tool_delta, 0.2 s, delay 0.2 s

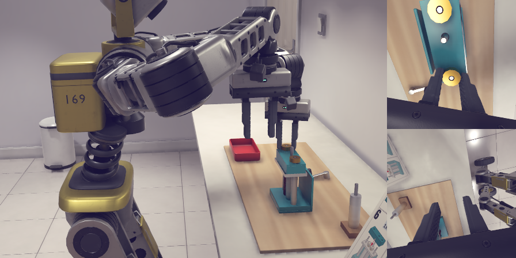R 122 288 921, 0 100 0, -100 0 -6, 37. L 236 423 1231, 0 100 0, -95 0 32, 26. Base. Camera 581, -1 29 96, 100 3 0

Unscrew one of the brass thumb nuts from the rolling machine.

R500500500 L500500501500500391474
